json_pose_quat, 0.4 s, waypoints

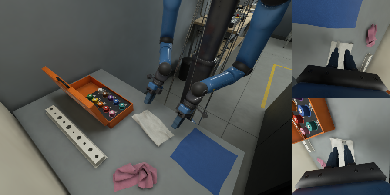R 385 -114 82, 52 -9 -85, -84 13 -53, 21. L 425 111 82, 53 -9 -85, 83 -13 53, 21. Base. Camera 883 252 701, -58 -44 -69, -63 77 4
{"right": {"position": [0.385, -0.114, 0.082], "rotation": [0.175, -0.624, 0.731, -0.211], "gripper": 0.021}, "left": {"position": [0.425, 0.111, 0.082], "rotation": [0.213, 0.731, 0.623, 0.179], "gripper": 0.021}, "base": [0.000, 0.000, 0.000]}

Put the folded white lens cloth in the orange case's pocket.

{"right": {"position": [0.408, -0.107, 0.083], "rotation": [0.157, -0.710, 0.664, -0.172], "gripper": 0.024}, "left": {"position": [0.421, 0.107, 0.082], "rotation": [0.171, 0.665, 0.709, 0.160], "gripper": 0.024}}
